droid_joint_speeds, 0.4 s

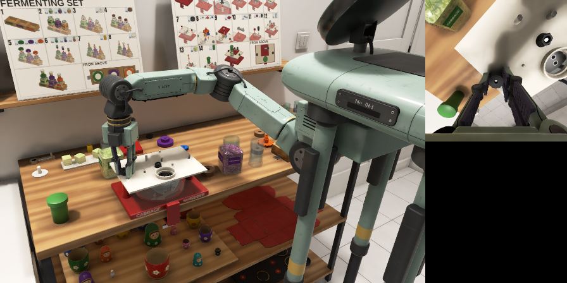R joints -12 112 -88 86 -69 94 141, 521 463 113, 1 -1 -100, -66 -75 0, 25. Torso joints 619. Base. Camera -340 696 632, 76 -47 -44, -52 -86 3

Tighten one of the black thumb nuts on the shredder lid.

[-0.01, 0.08, -0.09, -0.01, 0.08, -0.05, 0.73, 1.00, 0.000, 0.000, 0.000, 0.000]
